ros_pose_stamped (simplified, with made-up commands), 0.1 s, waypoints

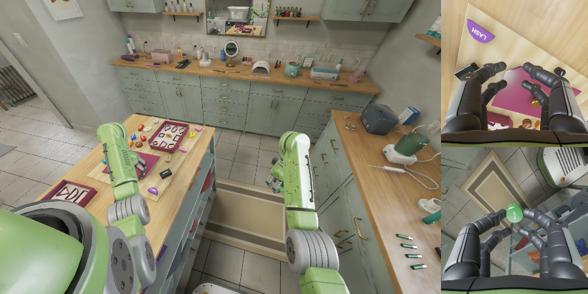R 559 -116 101, 0 -1 -100, -79 61 0, 25, tips 18 -20 146, 18 21 146, -18 14 145, -18 -14 145. L 457 534 86, -1 1 -100, -40 92 1, 27, tips 19 21 146, 18 -22 146, -18 -21 146, -18 22 146. Base. Head 15 45. Camera 113 23 737, 68 18 -71, 26 -97 0
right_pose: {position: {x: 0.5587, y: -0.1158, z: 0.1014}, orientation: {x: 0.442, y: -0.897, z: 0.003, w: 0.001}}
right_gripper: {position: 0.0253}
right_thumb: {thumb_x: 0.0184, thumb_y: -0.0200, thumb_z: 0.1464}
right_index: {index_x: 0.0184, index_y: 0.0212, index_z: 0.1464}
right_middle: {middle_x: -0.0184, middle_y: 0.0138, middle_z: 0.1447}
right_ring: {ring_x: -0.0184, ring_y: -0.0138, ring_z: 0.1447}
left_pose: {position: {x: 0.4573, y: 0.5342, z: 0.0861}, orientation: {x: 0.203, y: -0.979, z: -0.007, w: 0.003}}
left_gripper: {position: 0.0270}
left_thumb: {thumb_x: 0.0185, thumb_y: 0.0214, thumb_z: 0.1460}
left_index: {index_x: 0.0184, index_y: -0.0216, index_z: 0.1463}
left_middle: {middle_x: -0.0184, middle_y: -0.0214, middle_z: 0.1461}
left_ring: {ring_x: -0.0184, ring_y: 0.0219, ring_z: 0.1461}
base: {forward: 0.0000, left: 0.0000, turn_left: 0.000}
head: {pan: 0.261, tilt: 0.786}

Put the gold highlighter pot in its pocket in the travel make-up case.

right_pose: {position: {x: 0.5591, y: -0.1164, z: 0.1012}, orientation: {x: 0.445, y: -0.896, z: 0.002, w: 0.000}}
right_gripper: {position: 0.0106}
right_thumb: {thumb_x: 0.0184, thumb_y: -0.0146, thumb_z: 0.1447}
right_index: {index_x: 0.0184, index_y: 0.0135, index_z: 0.1446}
right_middle: {middle_x: -0.0184, middle_y: 0.0137, middle_z: 0.1447}
right_ring: {ring_x: -0.0184, ring_y: -0.0132, ring_z: 0.1447}
left_pose: {position: {x: 0.5289, y: 0.4602, z: 0.0861}, orientation: {x: 0.464, y: -0.886, z: -0.002, w: 0.002}}
left_gripper: {position: 0.0265}
left_thumb: {thumb_x: 0.0185, thumb_y: 0.0210, thumb_z: 0.1459}
left_index: {index_x: 0.0184, index_y: -0.0212, index_z: 0.1463}
left_middle: {middle_x: -0.0184, middle_y: -0.0212, middle_z: 0.1461}
left_ring: {ring_x: -0.0184, ring_y: 0.0215, ring_z: 0.1460}
base: {forward: -0.0001, left: 0.0001, turn_left: 0.000}
head: {pan: 0.258, tilt: 0.784}
